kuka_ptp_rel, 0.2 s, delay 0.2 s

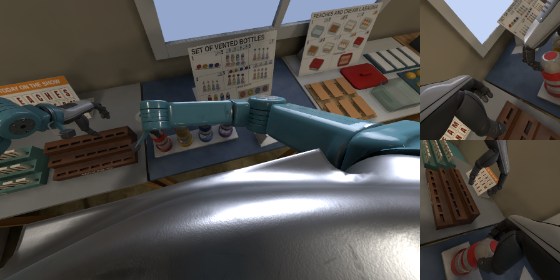R joints 54 0 -80 93 20 -79 56, 401 129 162, 0 0 -100, 87 50 0, 39, tips 14 19 124, 21 72 125, 4 74 125. L joints 34 67 -43 117 53 -56 25, 451 298 203, 0 0 -100, -94 35 0, 58, tips 15 -10 124, 22 -83 125, 4 -83 125. Torso joints 413. Base. Camera 95 -15 647, 41 -10 -91, -25 -97 0

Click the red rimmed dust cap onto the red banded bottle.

R: PTP_REL {A1 0.22, A2 0.03, A3 -1.28, A4 -1.19, A5 0.02, A6 1.52, A7 0.83}
R: GRIP(25.8)
L: PTP_REL {A1 0.13, A2 -0.07, A3 0.01, A4 -0.18, A5 0.17, A6 -0.05, A7 -0.17}
L: GRIP(58.3)
